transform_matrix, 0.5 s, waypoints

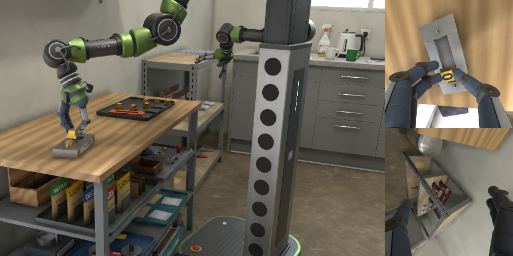R 370 -295 167, 75 -19 -64, 61 59 54, 126, tips 0 -75 146, 12 74 147, -12 74 147. L 321 639 76, 18 -11 -98, -98 -9 -17, 18, tips 0 15 146, 12 -25 147, -12 -17 145. Base. Camera -626 1486 450, 50 -82 -28, -85 -53 4
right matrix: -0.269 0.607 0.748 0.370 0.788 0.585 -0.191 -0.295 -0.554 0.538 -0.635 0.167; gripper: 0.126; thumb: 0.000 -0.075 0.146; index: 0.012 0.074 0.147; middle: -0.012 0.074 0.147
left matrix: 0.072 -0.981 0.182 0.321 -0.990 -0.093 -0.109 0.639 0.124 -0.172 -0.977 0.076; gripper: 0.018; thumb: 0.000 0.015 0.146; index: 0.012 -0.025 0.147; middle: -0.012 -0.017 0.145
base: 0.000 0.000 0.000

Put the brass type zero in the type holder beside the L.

right matrix: -0.269 0.606 0.748 0.370 0.789 0.585 -0.191 -0.295 -0.553 0.539 -0.635 0.167
left matrix: 0.072 -0.981 0.180 0.322 -0.992 -0.090 -0.091 0.639 0.105 -0.172 -0.979 0.060; gripper: 0.003; thumb: 0.000 0.007 0.144; middle: -0.012 -0.008 0.142
